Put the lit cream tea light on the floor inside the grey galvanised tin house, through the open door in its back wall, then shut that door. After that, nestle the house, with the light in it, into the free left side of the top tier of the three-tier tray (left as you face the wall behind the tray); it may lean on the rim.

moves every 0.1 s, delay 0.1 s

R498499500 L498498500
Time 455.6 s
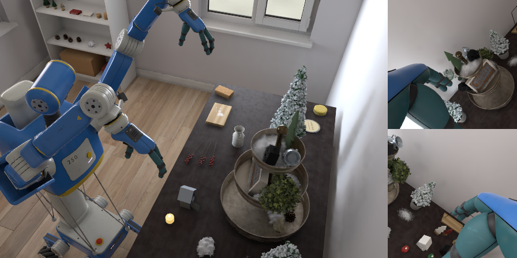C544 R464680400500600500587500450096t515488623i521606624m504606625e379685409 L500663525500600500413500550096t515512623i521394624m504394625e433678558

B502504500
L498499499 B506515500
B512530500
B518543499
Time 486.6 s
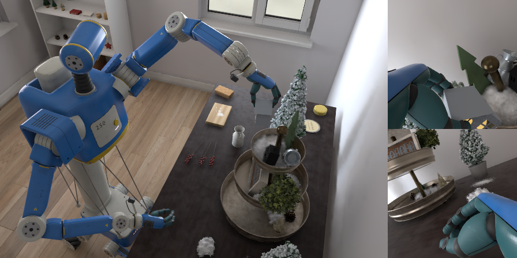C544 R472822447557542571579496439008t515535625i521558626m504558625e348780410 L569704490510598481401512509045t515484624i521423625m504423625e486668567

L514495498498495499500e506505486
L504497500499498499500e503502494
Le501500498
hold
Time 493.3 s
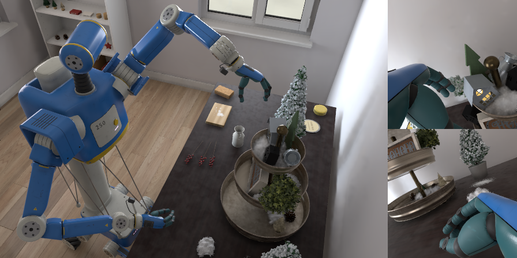C544 R472822447557542571579496439008t515535625i521558626m504558625e348780410 L556701495511596475401512504072t515497624i521410626m504410625e480664580

hold
hold
hold
hold
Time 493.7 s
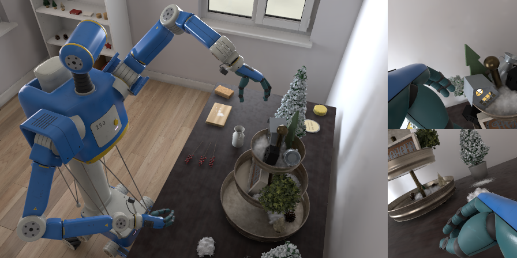C544 R472822447557542571579496439008t515535625i521558626m504558625e348780410 L556701495511596475401512504072t515497624i521410626m504410625e480664580

done
